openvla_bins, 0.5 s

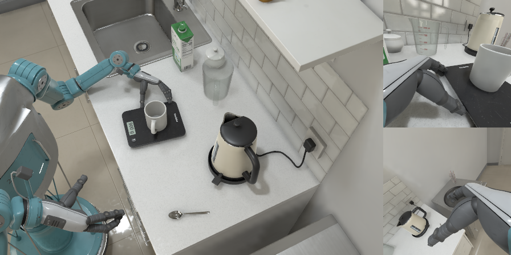R -204 157 898, 49 -32 81, 73 66 -18, 96, tips 15 -12 123, 21 106 124, 4 106 125. L -142 -97 1577, 19 97 13, -98 19 -4, 94, tips 16 7 124, 22 -103 125, 3 -101 125. Camera 2197, 0 -55 -84

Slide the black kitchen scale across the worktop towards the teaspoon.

128 128 128 128 128 128 255 128 128 128 128 128 128 128 128 128 127 164 105 128 128 128 238 127 127 128 129 128 128 127 129 128
